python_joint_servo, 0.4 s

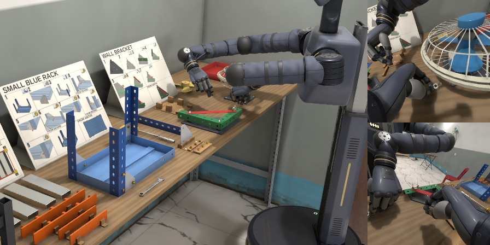R joints 74 29 -80 62 133 -93 -69, 498 -108 885, -47 12 -88, -25 93 26, 0, tips 10 44 124, 21 47 122, 6 44 69, -10 42 61, -21 40 55. L joints 81 -1 -108 114 29 -73 122, 356 -183 832, -6 -35 -93, -96 26 -4, 0, tips 15 -40 124, 17 -54 126, 6 -44 71, -10 -40 63, -21 -39 57. Torso joints 634. Base. Camera 464 2002 1638, 6 -92 -39, -99 -9 5
right.servo_j([1.285, 0.514, -1.395, 1.085, 2.323, -1.620, -1.201])
right.gripper.move(0.000)
right.move_thumb(0.010, 0.044, 0.124)
right.move_index(0.021, 0.047, 0.122)
right.move_middle(0.006, 0.044, 0.069)
right.move_ring(-0.010, 0.042, 0.061)
right.move_little(-0.021, 0.040, 0.055)
left.servo_j([1.422, -0.014, -1.893, 1.991, 0.511, -1.269, 2.129])
left.gripper.move(0.000)
left.move_thumb(0.015, -0.040, 0.124)
left.move_index(0.017, -0.054, 0.126)
left.move_middle(0.006, -0.044, 0.071)
left.move_ring(-0.010, -0.040, 0.063)
left.move_little(-0.021, -0.039, 0.057)
torso.move(0.634)
base.move(0.000, 0.000, 0.000)

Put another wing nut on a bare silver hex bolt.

right.move_thumb(0.011, 0.044, 0.124)
right.move_index(0.021, 0.048, 0.122)
right.move_middle(0.006, 0.044, 0.068)
right.move_ring(-0.010, 0.042, 0.060)
right.move_little(-0.022, 0.040, 0.054)
left.servo_j([1.424, -0.013, -1.890, 1.992, 0.516, -1.270, 2.127])
left.move_thumb(0.017, -0.053, 0.120)
left.move_index(0.018, -0.040, 0.121)
left.move_middle(0.006, -0.044, 0.066)
left.move_ring(-0.010, -0.040, 0.058)
left.move_little(-0.021, -0.040, 0.053)
